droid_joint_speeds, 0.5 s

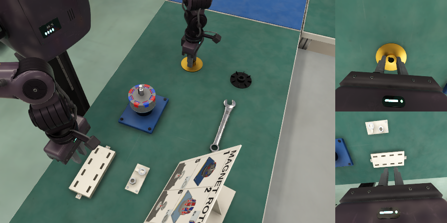R joints 135 48 -134 119 -69 20 -42, 425 -237 151, 0 0 -100, 26 -97 0, 15. L joints 108 72 -128 112 -69 -3 139, 397 353 18, 0 1 -100, 20 -98 -1, 29. Torso joints 731. Base. Camera 812 -339 812, -35 45 -82, 80 61 -1

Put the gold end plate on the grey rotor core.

[0.00, 0.00, 0.00, 0.00, 0.00, 0.00, 0.00, 0.86, 0.17, 0.03, 0.14, 0.14, -0.25, 0.13, -0.24, 0.76, 0.000, 0.000, 0.000, 0.000]
